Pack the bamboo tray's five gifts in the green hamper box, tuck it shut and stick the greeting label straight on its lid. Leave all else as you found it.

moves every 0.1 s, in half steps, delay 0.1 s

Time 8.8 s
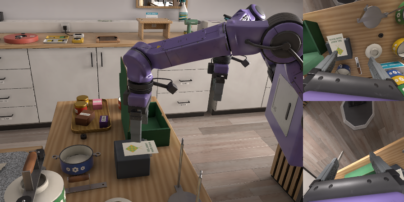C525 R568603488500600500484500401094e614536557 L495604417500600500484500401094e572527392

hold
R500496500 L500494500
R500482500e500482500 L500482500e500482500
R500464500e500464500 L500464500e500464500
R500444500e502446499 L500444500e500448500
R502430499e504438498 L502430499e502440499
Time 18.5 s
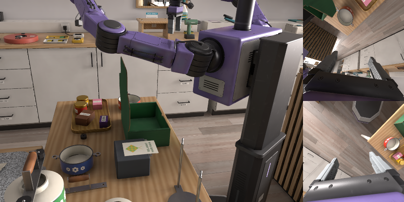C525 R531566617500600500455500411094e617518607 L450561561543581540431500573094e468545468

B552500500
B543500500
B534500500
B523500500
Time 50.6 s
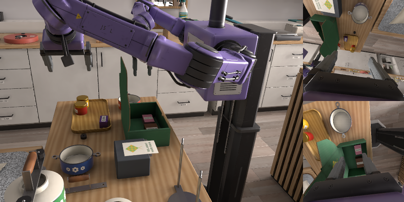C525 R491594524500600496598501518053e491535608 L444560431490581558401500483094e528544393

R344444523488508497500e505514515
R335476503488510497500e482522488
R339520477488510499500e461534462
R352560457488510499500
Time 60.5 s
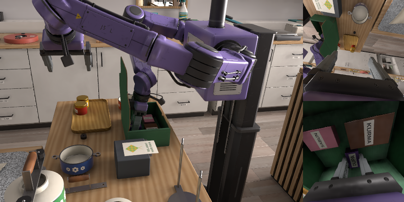C525 R486645492481598496520500402034e480542560 L444560431490581558401500483094e528544393

hold
hold
R500494500
R500476500e500492511
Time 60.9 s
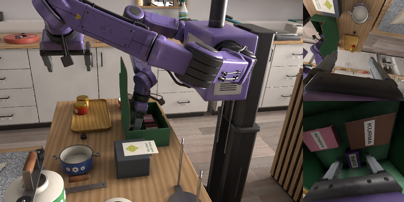C525 R486646492481598496520500402070e480542560 L444560431490581558401500483094e528544393

R500450500
R500422500
R501400502e514444536
R507386516
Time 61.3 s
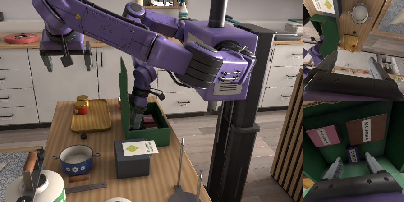C525 R486638492481598496520500402070e481539562 L443560431490581558401500483094e528544393

R512374536
R516368565500496500500e534424601
R516366591500490500500e542432634
R506368613500484500500e551452663
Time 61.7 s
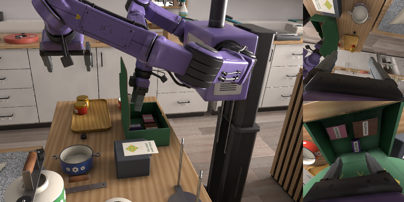C525 R488619498481598496521500402070e485528571 L444561431490581558401500483094e528544393

R493370623500480500500e562470678
R471376627502474499500e569496680
R446386625502470499500e571522670
R416404616502464499500e563544647
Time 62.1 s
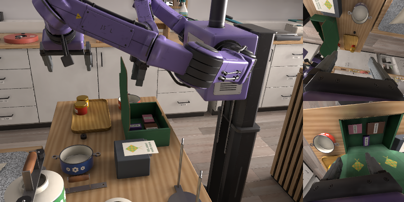C525 R486600516481598493531499405070e493522597 L444560431490581558401500483094e528544393

R387424605502460499500e547558615
R360456589502456499500e523562575
R343488570502454499500e497562538
R333526548503452501500e475558507
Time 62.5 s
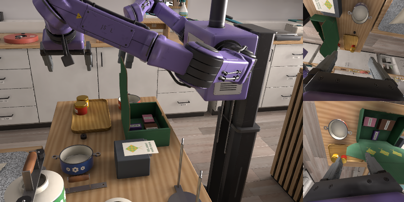C525 R470588531483598489551499414070e501529617 L444560431490581558401500483094e528544393

R332556531503452501500e457556482
R338586515503456501500e444558463
R349606504503460501500e439562451
R363626493501466502500e437568443
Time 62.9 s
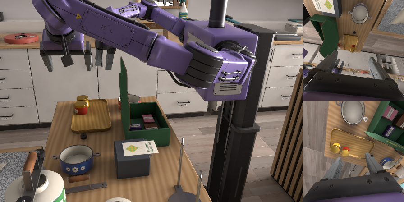C525 R446595536487598486570499429070e496538616 L444560431490581558401500483094e528544393

R375636485501470502500e442572438
R396638483499476503500e448570438
R416632483499480503500e456570441
R442610487499486503500e468558453
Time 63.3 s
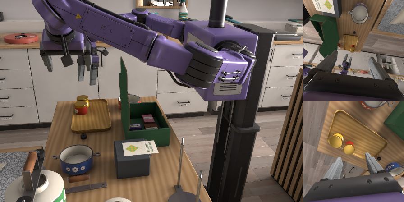C525 R427615534490598484580499440070e487548607 L443561431490581558401500483094e528544393

R461584491501490502500e477546464
R478554495
hold
hold
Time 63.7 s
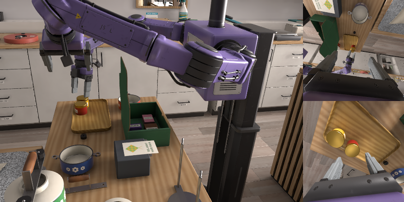C525 R421627532490598484583499445070e483555601 L443560431490581558401500483094e528544393

R499506498
hold
hold
hold
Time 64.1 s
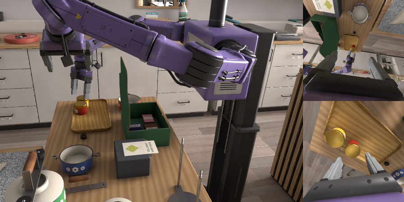C525 R420628532490598484584500445070e482556600 L444560431490581558401500483094e528544393

hold
R501520502
R499538503
R499556503
R498560501
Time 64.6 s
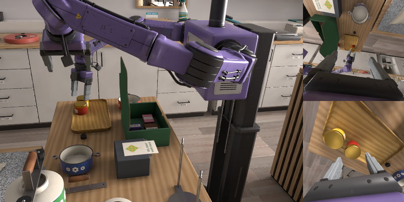C525 R420631532490598484584500445070e482557600 L444560431490581558401500483094e528544393

R498558501
R500550500
R500534500
hold
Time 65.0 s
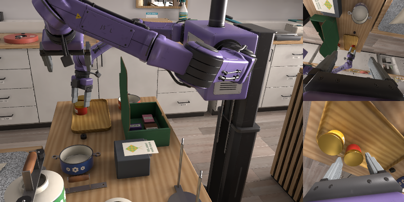C525 R420640532490598484584500445070e482560598 L443560431490581558401500483094e528544393

hold
hold
hold
R500500500500500500497
R500500500500500500497
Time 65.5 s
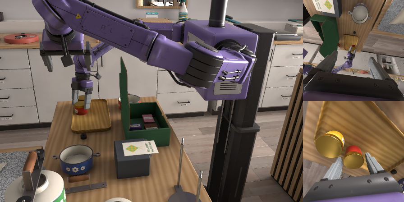C525 R420642532490598484584500445070e481561598 L444560431490581558401500483094e528544393

R500500500500500500497
R500500500500500500497
R500500500500500500497
R500500500500500500497
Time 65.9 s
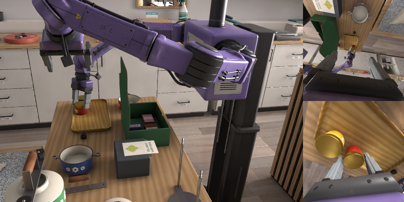C525 R420642532490598484584500445063e481561598 L444560431490581558401500483094e528544393

R500500500500500500497
R501500502500500500497
R501500502500500500497
R501498502500500500497
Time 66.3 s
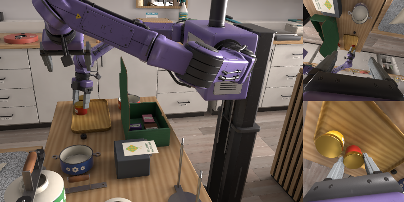C525 R420642532490598484584500445057e481561598 L444560431490581558401500483094e528544393

hold
R500498500501500502497
R500498500501500502497e502506504
R502500499500500500497
R502496499500500500497
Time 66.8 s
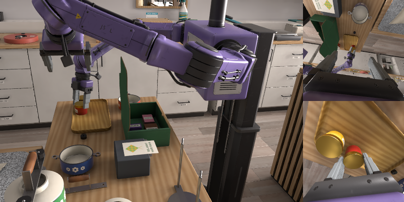C525 R420642532489598484584500445057e482561598 L443560431490581558401500483094e528544393

R500480500500500500497
R502458499500500500497
R506428499498502501497
R516402497500504500497
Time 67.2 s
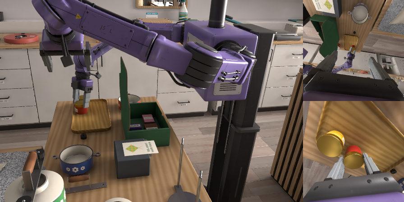C525 R420641532490598484584500445057e482561599 L443560431490581558401500483094e528544394

R534376498500508500497e516442530
R550358500500512500497e523434538
R569348502500516500497e535428548
R583346505500520500497e542422549
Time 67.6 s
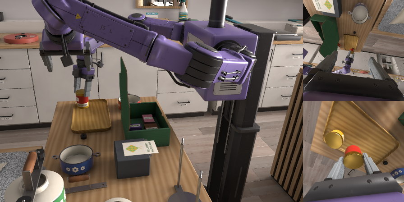C525 R424623532489598484582500442057e484553603 L443560431490581558401500483094e528544393

R596350510500524500497e549422551
R608356511499528498500e552426549
R620366514501534497500e557432549
R631378514501536497500
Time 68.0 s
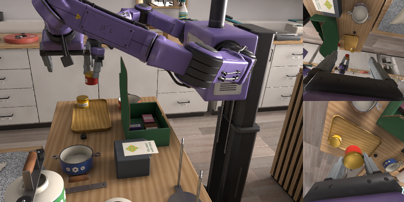C525 R435603533486598485576501435057e491541611 L443560431490581558401500483094e528544394

R643394511501540497500
R652412502501542497500
R660442486501544497500e551442517
R663472467501544497500e537440495
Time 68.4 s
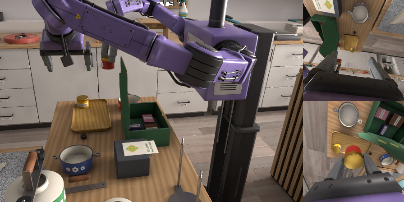C525 R454585534484598488562500422057e500531617 L443560431490581558401500483094e528544393

R650512440502540499500e510440463
R633544415500538500500e486434423
R605572392499534498500e464436385
R580588375499532498500e449446352
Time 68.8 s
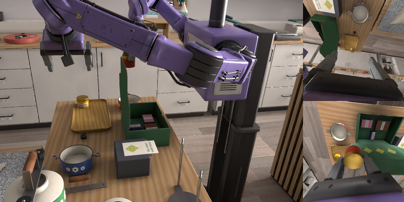C525 R480581527482598492541501409057e504522614 L444560431490581558401500483094e528544394

R554598365499526498500e443464328
R535602357497522499500e446484314
R519602351497518499500e451506312
R509600352497514499500e460526316
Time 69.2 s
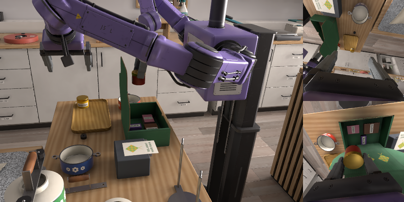C525 R490595508481598496527501404057e496515590 L444560431490581558401500483094e528544393

R501594359e468542335
R497584375497504499497e479550358
R494568402496502502497e486546395
R493552429496500502497
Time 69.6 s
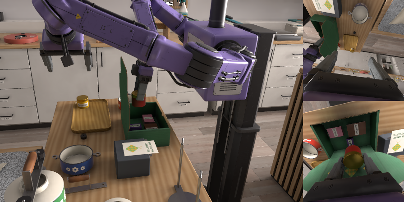C525 R490607489482598497521501402057e490519564 L444560431490581558401500483094e528544393

R496532456496500502497
R498518477498500501497
R500508489498500501497
R500504496500500500497
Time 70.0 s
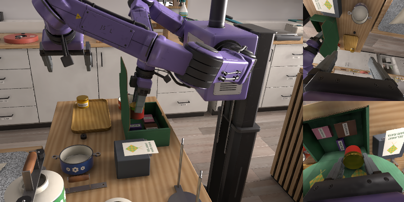C525 R489616478481598496520500402057e489524554 L444560431490581558401500483094e528544393

R499502498499500498497
R500500500500500500497
R500500500500500500497
R501498502500500500497
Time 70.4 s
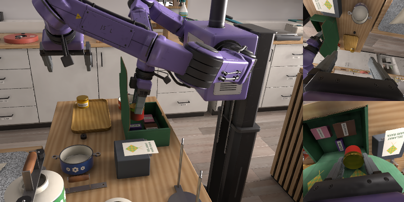C525 R489616477481598496520500402057e489524554 L444560431490581558401500483094e528544393

hold
R500498500500500500497
R500502500500500500497
R500518500500500500497
R501538502500500500497
R501558502e488530483
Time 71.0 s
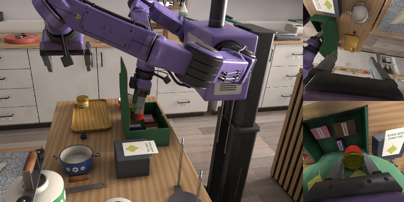C525 R489616477481598496520500402057e489524554 L444560431490581558401500483094e528544393

R500572500e487538480
R500582500e486544478
R500584500e489544474
R501580502e490542474
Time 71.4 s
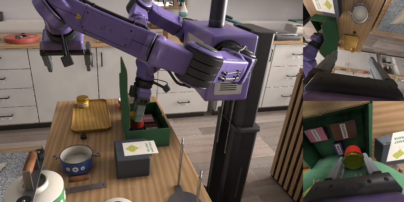C525 R489625478481598497520500402057e488529551 L444560431490581558401500483094e528544393

R500572500e492538477
R501560502
R501548502
R500530500
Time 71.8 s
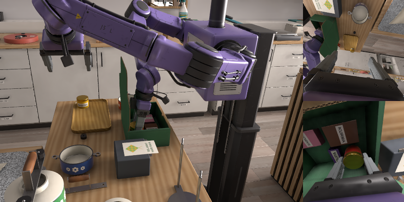C525 R489638478481598496520500402057e486535547 L444560431490581558401500483094e528544393

hold
R500504500
hold
hold
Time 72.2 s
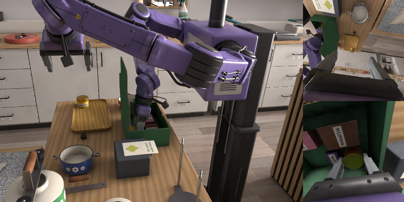C525 R489642478481598496520500402057e486537545 L444560431490581558401500483094e528544393

R500500500500500500510
hold
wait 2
R501488502
R501466502
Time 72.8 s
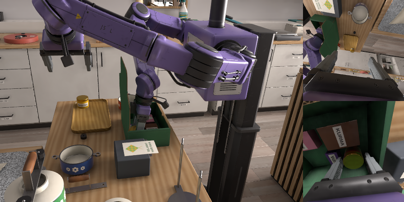C525 R489642477481598496520500402067e486537545 L444560431490581558401500483094e528544393

R501436502e504466524
R502410504e506452534
R505394522e507440556
R509382555e512424582
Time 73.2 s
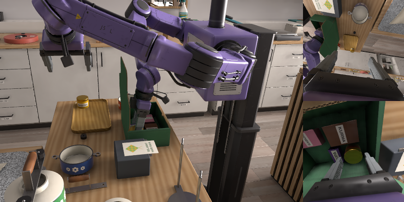C525 R489635478481598496520500402067e487533548 L444561431490581558401500483094e528544393

R511380589e517418613
R511380618e523420641
R507386635e530432662
R499392645e539448675
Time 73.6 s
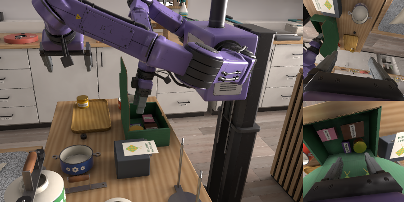C525 R491617488481598496520500402067e489522562 L444561431490581558401500483094e528544393

R488398650e549468684
R475404651e558490691
R457412650e565514686
R439422649e569536675
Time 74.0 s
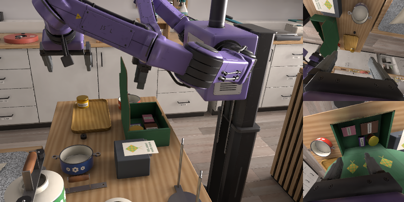C525 R489601510481598495520499402067e495515590 L444560431490581558401500483094e528544393

R417436642e563552652
R395456632e550562622
R371480614e527564586
R352504596e506558552
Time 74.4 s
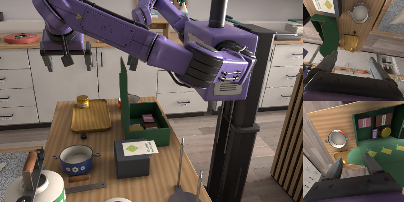C525 R479590531481598495520499402067e505522615 L444560431490581558401500483094e528544394

R342530577e483552521
R336554560e463548497
R340576543
R343592530
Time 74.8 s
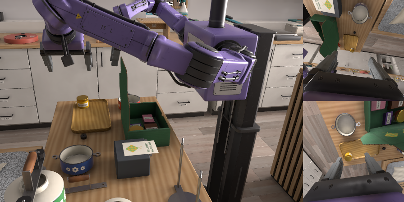C525 R456591544482598495520499402067e505530621 L444560431490581558401500483094e528544393

R352608522
R360620516
R377628513e437560447
R396628511e446566452
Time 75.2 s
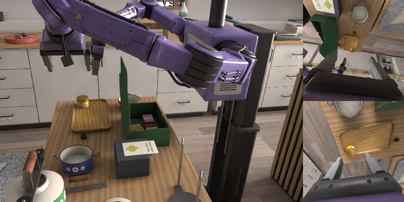C525 R436603548482598496520500402067e495536614 L444560431490581558401500483094e528544393

R423614510
R449594509
R470566507
R485540505
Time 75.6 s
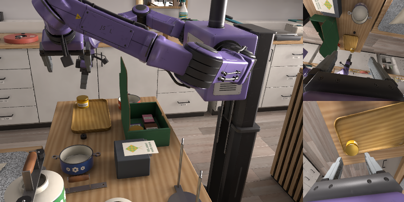C525 R420623549482598496520500402067e488545607 L443561431490581558401500483094e528544393

hold
hold
R500504500
hold
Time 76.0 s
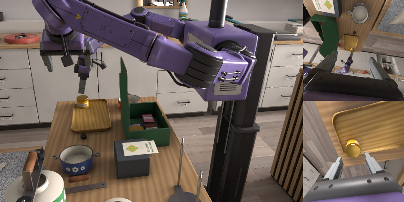C525 R418628550482598496520500402067e487547606 L444560431490581558401500483094e528544394

hold
hold
R500520500500500500509
R500538500
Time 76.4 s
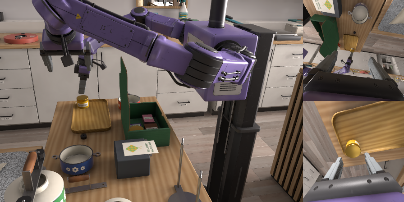C525 R418629550481598496520500402067e486547606 L444560431490581558401500483094e528544394

R501556502
R500560500e490532491
R500558500
R500550500
